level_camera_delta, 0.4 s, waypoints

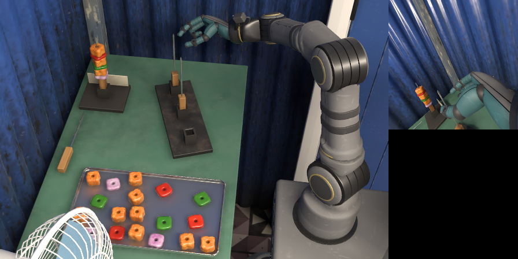R -22 845 1083, -86 35 -36, -39 -2 92, 19, tips 13 18 104, 13 62 105, 5 37 62. Base. Camera 1814, 0 74 68, 100 0 0

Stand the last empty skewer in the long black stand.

R426454444505473491501t500500500i500499499m500500500 B500500500
